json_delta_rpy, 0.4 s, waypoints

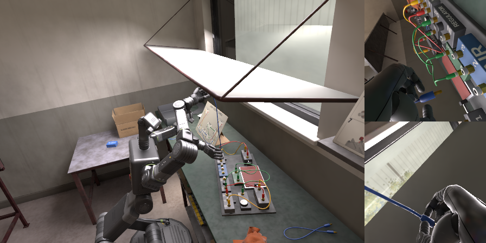R 512 -79 598, 89 -35 29, 37 93 0, 0, tips 18 35 105, 19 56 107, 6 45 63, -10 43 56, -22 41 51. L 550 -75 147, 92 -10 -37, 10 99 -2, 13, tips 17 -27 106, 17 -67 108, 6 -43 74, -10 -40 66, -21 -39 60. Base. Camera 65 -1259 1025, 18 89 -42, 96 -26 -13

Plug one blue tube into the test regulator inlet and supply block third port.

{"right": {"position": {"x": 0.2, "y": 0.3, "z": 0.4}, "thumb": {"thumb_x": 3.2, "thumb_y": 18.1, "thumb_z": -10.0}, "index": {"index_x": 3.8, "index_y": -18.9, "index_z": -14.0}, "middle": {"middle_x": 0.0, "middle_y": 0.0, "middle_z": -0.1}, "ring": {"ring_x": -0.1, "ring_y": 0.3, "ring_z": -0.3}, "little": {"little_x": 0.6, "little_y": -0.7, "little_z": 0.2}}, "left": {"position": {"x": 10.1, "y": -0.9, "z": 0.5}, "rotation": {"roll": -0.1, "pitch": 0.0, "yaw": 0.0}, "grip": 0.05, "thumb": {"thumb_x": 0.0, "thumb_y": -5.0, "thumb_z": 0.0}, "index": {"index_x": 1.3, "index_y": 7.5, "index_z": 0.1}, "middle": {"middle_x": 0.0, "middle_y": 0.0, "middle_z": -0.1}, "ring": {"ring_x": 0.0, "ring_y": 0.0, "ring_z": -0.2}, "little": {"little_x": 0.2, "little_y": 0.0, "little_z": 0.0}}, "base": {"forward": 0.2, "left": 0.0, "turn_left": 0.0}}
